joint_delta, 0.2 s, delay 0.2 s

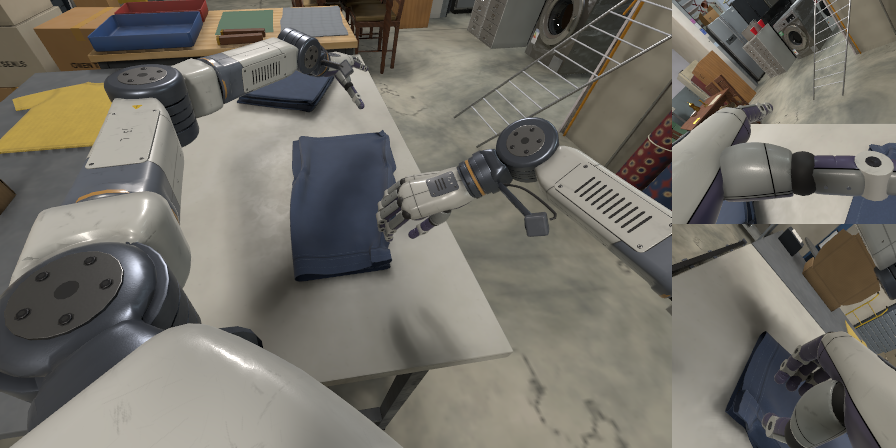R joints 80 0 -82 69 124 -72 -83, 444 191 107, -5 28 -96, -77 60 21, 32, tips 15 23 124, 21 70 126, 4 71 125, -12 71 122, -28 73 109. L joints 87 62 -90 58 84 -30 5, 731 562 138, 34 6 -94, -93 -10 -34, 96, tips 108 16 67, 25 -133 108, 4 -140 114, -16 -133 108, -35 -119 91. Torso joints 612. Base. Head 41 49. Camera 108 52 521, 50 44 -75, 66 -75 0

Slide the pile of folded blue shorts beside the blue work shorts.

R500500500499500499500501t500500500i500500500m500501500r500500500l500500500 L508543471573229463850500t509493484i500500500r500500500l500500499 B500500500
